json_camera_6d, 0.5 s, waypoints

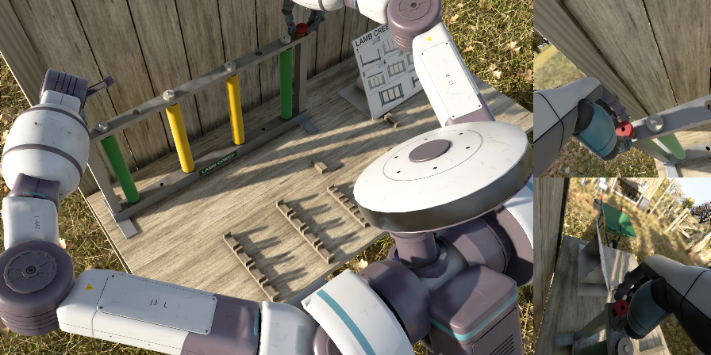R 109 -458 1502, 3 60 80, 99 -11 4, 28, tips 21 30 153, 35 80 155, 9 77 154. L -483 -116 1264, 3 61 79, 73 53 -43, 24, tips 21 -35 153, 34 -81 154, 9 -78 154. Base. Camera 1326, -4 -60 -80
{"right": {"position": [0.109, -0.458, 1.502], "rotation": [-0.107, -0.793, 0.600, 0.994, -0.106, 0.038], "gripper": 0.028, "thumb": [0.021, 0.030, 0.153], "index": [0.035, 0.080, 0.155], "middle": [0.009, 0.077, 0.154]}, "left": {"position": [-0.483, -0.116, 1.264], "rotation": [0.685, -0.589, 0.429, 0.728, 0.533, -0.432], "gripper": 0.024, "thumb": [0.021, -0.035, 0.153], "index": [0.034, -0.081, 0.154], "middle": [0.009, -0.078, 0.154]}, "base": [0.000, 0.000, 0.000]}

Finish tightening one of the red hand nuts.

{"right": {"position": [0.107, -0.458, 1.503], "rotation": [-0.773, -0.490, 0.403, 0.634, -0.629, 0.450], "gripper": 0.046, "thumb": [0.021, 0.026, 0.153], "index": [0.034, 0.090, 0.155], "middle": [0.009, 0.092, 0.154]}, "left": {"position": [-0.484, -0.116, 1.266], "rotation": [0.693, -0.586, 0.420, 0.720, 0.536, -0.440], "gripper": 0.009, "thumb": [0.018, -0.070, 0.139], "index": [0.031, -0.063, 0.148], "middle": [0.009, -0.066, 0.150]}, "base": [0.000, 0.000, 0.001]}
